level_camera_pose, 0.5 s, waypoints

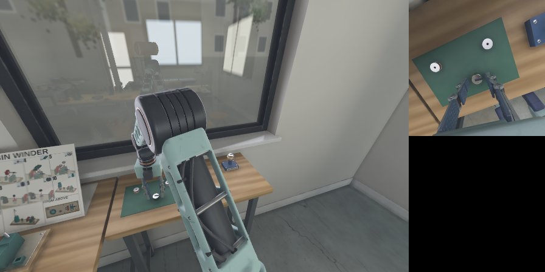R -222 555 478, 0 100 0, 99 0 17, 46. Base. Camera 592, 0 48 88, 100 0 0
R444639370500600500599500517046 B500500500

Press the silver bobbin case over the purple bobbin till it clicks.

R444639370500600500599500517020
